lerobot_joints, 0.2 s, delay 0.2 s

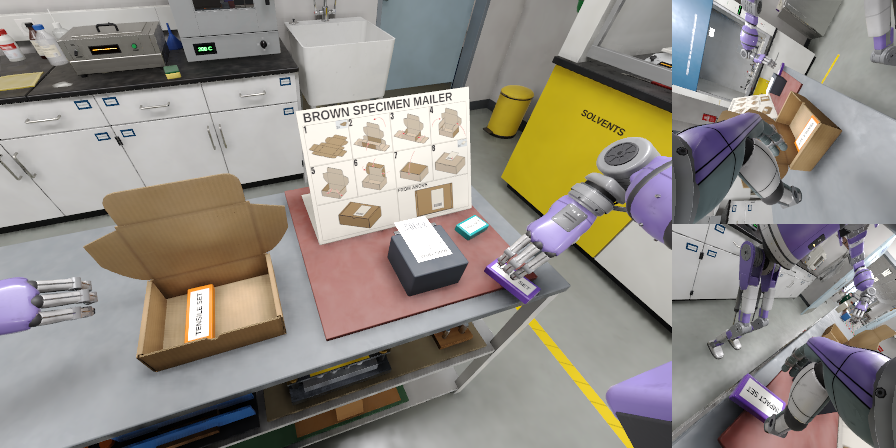R joints 43 68 -22 63 107 -97 -129, 372 -485 89, 17 5 -98, -30 95 0, 70, tips 15 4 124, 21 90 126, 4 90 125, -12 91 121. L joints 88 82 -86 103 130 -41 -107, 463 300 155, 50 -8 -86, 4 100 -7, 58, tips 15 -10 124, 21 -83 125, 4 -83 125, -13 -83 122. Torso joints 470. Base. Head -17 46. Camera 144 -24 560, 67 -21 -72, -30 -96 0
{"right_j1.pos": 42.9, "right_j2.pos": 68.3, "right_j3.pos": -21.8, "right_j4.pos": 62.9, "right_j5.pos": 106.7, "right_j6.pos": -97.2, "right_j7.pos": -128.7, "right_grip.pos": 73, "right_thumb_x.pos": 14.7, "right_thumb_y.pos": 4.3, "right_thumb_z.pos": 124.1, "right_index_x.pos": 21.0, "right_index_y.pos": 89.6, "right_index_z.pos": 125.6, "right_middle_x.pos": 4.3, "right_middle_y.pos": 89.6, "right_middle_z.pos": 125.0, "right_ring_x.pos": -12.5, "right_ring_y.pos": 90.5, "right_ring_z.pos": 121.2, "left_j1.pos": 88.2, "left_j2.pos": 81.8, "left_j3.pos": -85.6, "left_j4.pos": 103.0, "left_j5.pos": 129.5, "left_j6.pos": -40.6, "left_j7.pos": -107.2, "left_grip.pos": 60, "left_thumb_x.pos": 14.9, "left_thumb_y.pos": -10.5, "left_thumb_z.pos": 124.4, "left_index_x.pos": 21.1, "left_index_y.pos": -83.0, "left_index_z.pos": 125.3, "left_middle_x.pos": 3.6, "left_middle_y.pos": -83.4, "left_middle_z.pos": 125.4, "left_ring_x.pos": -12.7, "left_ring_y.pos": -82.9, "left_ring_z.pos": 121.5, "t1.pos": 470.3, "forward.pos": 0.0, "left.pos": 0.0, "turn_left.pos": 0.0, "pan.pos": -17.2, "tilt.pos": 45.8}

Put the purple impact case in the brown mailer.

{"right_j1.pos": 43.8, "right_j2.pos": 63.0, "right_j3.pos": -23.7, "right_j4.pos": 55.9, "right_j5.pos": 102.5, "right_j6.pos": -95.2, "right_j7.pos": -134.0, "right_grip.pos": 53, "right_thumb_x.pos": 14.8, "right_thumb_y.pos": 17.3, "right_thumb_z.pos": 124.1, "right_index_x.pos": 21.0, "right_index_y.pos": 79.1, "right_index_z.pos": 125.6, "right_middle_x.pos": 4.3, "right_middle_y.pos": 77.4, "right_middle_z.pos": 125.0, "right_ring_x.pos": -12.4, "right_ring_y.pos": 77.5, "right_ring_z.pos": 121.2, "left_j1.pos": 88.2, "left_j2.pos": 81.8, "left_j3.pos": -85.6, "left_j4.pos": 103.0, "left_j5.pos": 129.5, "left_j6.pos": -40.6, "left_j7.pos": -107.2, "left_grip.pos": 60, "left_thumb_x.pos": 15.0, "left_thumb_y.pos": -10.8, "left_thumb_z.pos": 124.5, "left_index_x.pos": 21.1, "left_index_y.pos": -82.7, "left_index_z.pos": 125.6, "left_middle_x.pos": 3.5, "left_middle_y.pos": -82.9, "left_middle_z.pos": 125.5, "left_ring_x.pos": -12.7, "left_ring_y.pos": -83.0, "left_ring_z.pos": 121.5, "t1.pos": 470.2, "forward.pos": 0.0, "left.pos": 0.0, "turn_left.pos": 0.0, "pan.pos": -17.2, "tilt.pos": 45.8}
